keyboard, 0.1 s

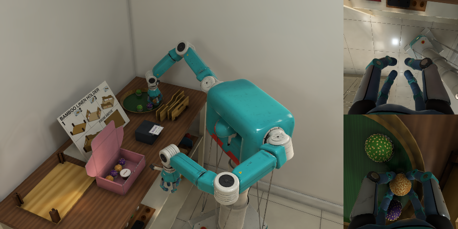R -130 1237 1799, 8 99 15, 43 10 -90, 30, tips 0 -22 122, 22 0 122, 0 22 122, -21 0 122. L -23 1162 985, 0 100 0, -43 0 90, 26, tips 0 20 123, 19 0 123, 0 -19 123, -19 0 123. Base. Camera 1261, -1 60 80, 100 2 0

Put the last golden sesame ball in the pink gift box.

R> r2 x15
